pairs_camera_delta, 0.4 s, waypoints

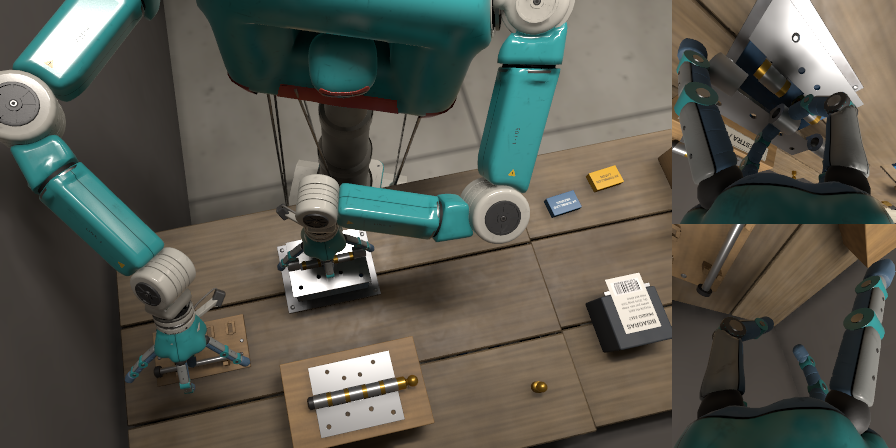R -244 251 854, 1 81 59, 18 58 -80, 35, tips 0 -24 123, 92 0 112, 0 24 123, -96 0 109. L -19 69 1002, 5 49 87, -20 -85 49, 18, tips 0 16 111, 89 0 114, 0 -15 112, -89 0 114. Base. Camera 1943, 0 -32 -95

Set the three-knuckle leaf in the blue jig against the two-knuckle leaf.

R: position x=+0 y=-1 z=+0 grip=+1 thumb thumb_x=+0 thumb_y=+0 thumb_z=+0 index index_x=+3 index_y=+0 index_z=-3 middle middle_x=+0 middle_y=+0 middle_z=+0 ring ring_x=+0 ring_y=+0 ring_z=+0 | L: position x=-1 y=+0 z=+1 rotation rx=-0.3 ry=-0.2 rz=+0.0 grip=-15 thumb thumb_x=+0 thumb_y=-14 thumb_z=-11 index index_x=-6 index_y=+0 index_z=+4 middle middle_x=+0 middle_y=+24 middle_z=-24 ring ring_x=+6 ring_y=+0 ring_z=+4 | base forward=+0 left=+0 turn_left=+0.0
